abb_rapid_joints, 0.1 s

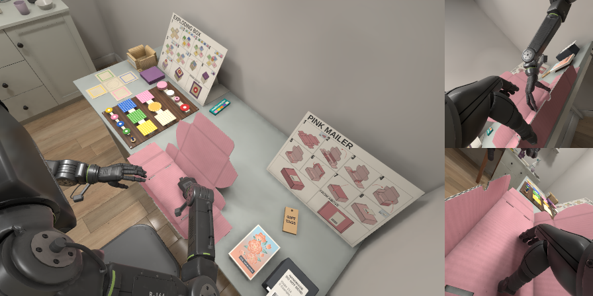R joints 25 34 -65 92 64 -42 -41, 385 -51 13, 1 3 -100, 18 98 4, 81, tips 14 -10 102, 18 89 104, 4 89 105, -11 90 102, -24 88 86. L joints -44 27 -25 122 -1 4 2, 253 64 107, 50 -37 -78, -63 46 -62, 81, tips 10 8 103, 18 -88 105, 3 -89 105, -11 -90 102, -24 -88 86. Torso joints 861. Base. Camera 218 -381 858, 41 39 -82, 74 -67 5
T_ROB_R: MoveAbsJ [25.4,34.4,-65.3,91.6,63.8,-41.7,-41.3], vmax, fine, tool0;
T_ROB_R: g_MoveTo 80.6;
T_ROB_R: Set_thumb [13.9,-9.9,102.1];
T_ROB_R: Set_index [17.7,89.3,104.2];
T_ROB_R: Set_middle [3.9,89.0,105.5];
T_ROB_R: Set_ring [-10.5,90.0,102.1];
T_ROB_R: Set_little [-23.7,88.0,85.7];
T_ROB_L: MoveAbsJ [-44.3,27.3,-24.6,122.3,-1.5,3.8,2.1], vmax, fine, tool0;
T_ROB_L: g_MoveTo 80.6;
T_ROB_L: Set_thumb [9.9,8.0,103.1];
T_ROB_L: Set_index [17.9,-87.8,104.7];
T_ROB_L: Set_middle [3.4,-89.5,105.0];
T_ROB_L: Set_ring [-10.5,-90.2,102.1];
T_ROB_L: Set_little [-23.7,-87.6,85.9];
Set_torso [861.0];
Set_base [0.0,0.0,0.0];

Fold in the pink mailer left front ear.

T_ROB_R: MoveAbsJ [25.2,33.8,-65.8,90.1,63.8,-41.7,-41.8], vmax, fine, tool0;
T_ROB_R: g_MoveTo 71.5;
T_ROB_R: Set_thumb [15.9,-6.6,102.7];
T_ROB_R: Set_index [17.8,89.0,104.3];
T_ROB_R: Set_middle [5.2,77.9,107.4];
T_ROB_R: Set_ring [-10.6,89.9,102.2];
T_ROB_R: Set_little [-23.7,87.8,85.8];
T_ROB_L: MoveAbsJ [-51.1,29.2,-17.3,128.4,0.2,-7.1,3.6], vmax, fine, tool0;
T_ROB_L: Set_thumb [11.0,9.7,102.7];
T_ROB_L: Set_index [18.1,-88.7,104.4];
T_ROB_L: Set_middle [3.1,-89.7,104.8];
T_ROB_L: Set_ring [-10.4,-90.5,101.7];
T_ROB_L: Set_little [-23.4,-87.5,86.2];
Set_base [0.1,0.0,0.0];
